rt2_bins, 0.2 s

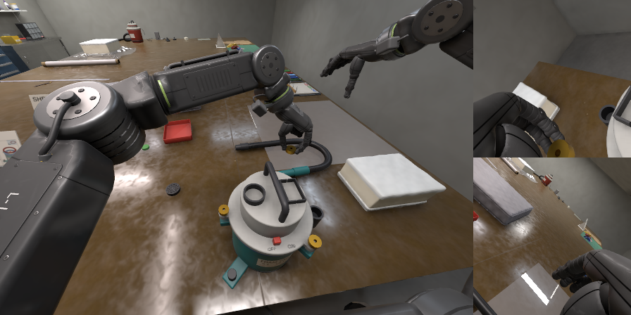R 547 -347 422, 25 6 -97, 94 20 26, 81, tips 13 -10 103, 18 89 104, 3 90 105, -11 90 102, -24 88 86. L 429 -200 307, 0 0 -100, 34 94 0, 17, tips 12 -24 104, 20 -54 106, 5 -52 105, -8 -36 47, -18 -36 43. Base. Head -8 43. Camera 136 -15 569, 72 -10 -68, -14 -99 0

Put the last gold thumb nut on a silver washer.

0 128 128 128 128 128 128 0 128 128 128 128 128 128 128 128 128 128 128 128 128 128 128 128 128 98 128 128 128 250 129 124 126 128 130 127 128 130 128 128 128 128 128 128 128 128 128 128 128 128
